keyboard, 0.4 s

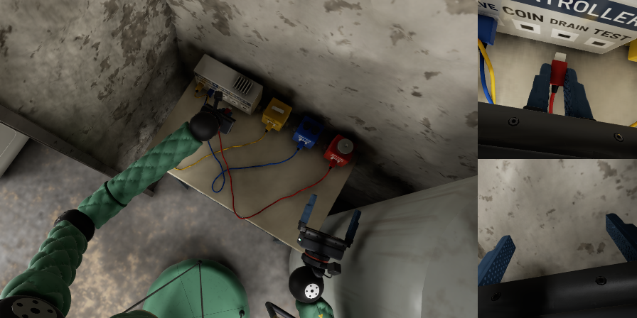R 244 1008 82, 34 -21 92, 93 17 -31, 110. L -40 1324 430, 29 84 47, 85 0 -53, 17. Base. Camera 1380, 0 98 20, 100 0 0

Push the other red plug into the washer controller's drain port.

L> d2 f2 w5 q1 x17
